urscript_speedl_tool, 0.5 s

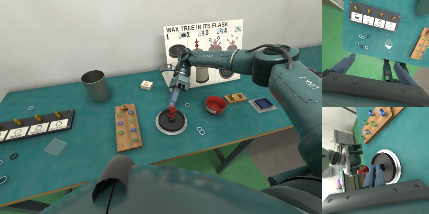R 41 415 377, -33 61 -72, -19 71 68, 6. L -457 195 172, 0 100 0, 97 0 26, 110. Base. Head -15 48. Camera 484, 0 75 66, 100 0 0

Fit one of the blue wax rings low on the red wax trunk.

speedl(in_tool([0.000, 0.000, 0.000, 0.00, 0.00, 0.00]), a=5) # right
rq_move(207) # right
speedl(in_tool([0.000, 0.000, 0.000, 0.00, 0.00, 0.00]), a=5) # left
rq_move(0) # left
set_base([0.000, 0.000, 0.000])
set_head([0.00, 0.00])
